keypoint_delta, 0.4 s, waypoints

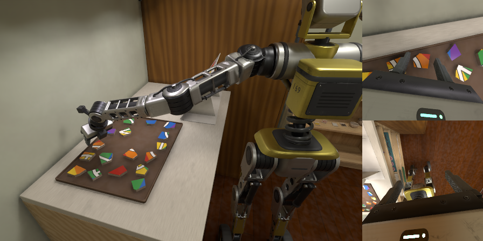R 593 183 957, 0 100 0, 100 0 -6, 110. L -372 529 673, -40 85 35, 66 0 76, 61. Base. Camera 1441, 0 54 84, 100 0 0

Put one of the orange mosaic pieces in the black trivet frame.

L499523501 B500500500
